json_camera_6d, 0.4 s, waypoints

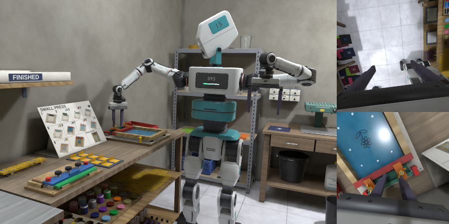R -366 95 2007, -3 99 15, -88 5 -48, 44. L 476 -4 1391, -3 99 15, -92 -9 38, 128. Base. Camera 1275, 3 -99 -15
{"right": {"position": [-0.366, 0.095, 2.007], "rotation": [0.479, 0.141, -0.866, -0.877, 0.045, -0.478], "gripper": 0.044}, "left": {"position": [0.476, -0.004, 1.391], "rotation": [-0.387, 0.131, -0.913, -0.922, -0.086, 0.378], "gripper": 0.128}, "base": [0.000, 0.000, 0.000]}

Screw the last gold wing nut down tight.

{"right": {"position": [-0.337, 0.098, 1.996], "rotation": [0.597, 0.139, -0.790, -0.802, 0.071, -0.593], "gripper": 0.044}, "left": {"position": [0.476, -0.004, 1.391], "rotation": [-0.387, 0.131, -0.913, -0.922, -0.086, 0.378], "gripper": 0.128}, "base": [0.000, 0.000, 0.000]}
